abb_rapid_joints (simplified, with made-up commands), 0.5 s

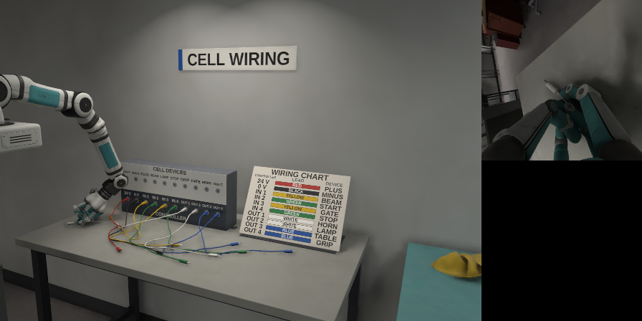R joints 0 94 61 -147 -65 -125, 493 124 14, -50 50 -70, -1 -82 -58, 20, tips 0 28 98, 11 -5 145, -7 -11 122, -9 9 146, -26 -8 109. Torso joints 953. Base. Camera -724 -1243 643, 89 42 -20, 43 -90 1
MoveAbsJ [0.2,93.5,61.1,-146.6,-65.3,-125.0], v10, fine, tool0;
g_MoveTo 20.1;
Set_thumb [0.0,28.3,98.4];
Set_index [10.8,-4.6,145.3];
Set_middle [-7.3,-11.1,121.5];
Set_ring [-8.7,9.2,145.6];
Set_little [-25.6,-8.3,108.5];
Set_torso [953.4];
Set_base [0.0,0.0,0.0];

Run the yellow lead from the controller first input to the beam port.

MoveAbsJ [0.2,93.7,61.2,-146.6,-64.6,-125.1], v10, fine, tool0;
g_MoveTo 14.4;
Set_thumb [0.0,27.6,99.9];
Set_index [-3.5,0.8,135.3];
Set_middle [-9.3,-13.1,118.3];
Set_ring [0.9,-3.1,136.4];
Set_little [-25.7,-8.3,108.5];
Set_base [0.1,0.0,0.0];
